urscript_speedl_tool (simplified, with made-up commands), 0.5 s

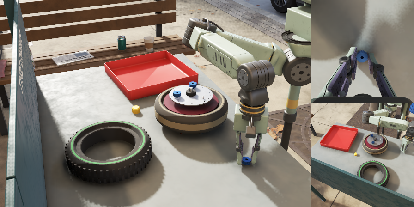R 231 638 819, 0 100 0, 97 0 -23, 23. Camera 1547, -2 49 87, 100 4 0

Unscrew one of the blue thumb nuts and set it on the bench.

speedl(in_tool([-0.001, 0.000, 0.000, 0.00, 0.00, 0.00]), a=5)
rq_move(185)
